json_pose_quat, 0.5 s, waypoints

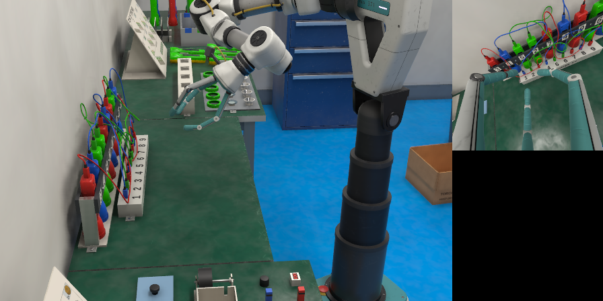R 514 -186 251, 71 -28 -64, -70 -33 -63, 50, tips 0 -32 199, 27 16 200, -27 15 200. Base. Camera 1041 1111 863, -41 -79 -45, -89 46 0
{"arm": {"position": [0.514, -0.186, 0.251], "rotation": [0.123, -0.707, 0.567, -0.404], "gripper": 0.050, "thumb": [0.000, -0.032, 0.199], "index": [0.027, 0.016, 0.200], "middle": [-0.027, 0.015, 0.200]}, "base": [0.000, 0.000, 0.000]}

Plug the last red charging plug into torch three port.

{"arm": {"position": [0.507, -0.192, 0.248], "rotation": [0.122, -0.706, 0.567, -0.407]}}
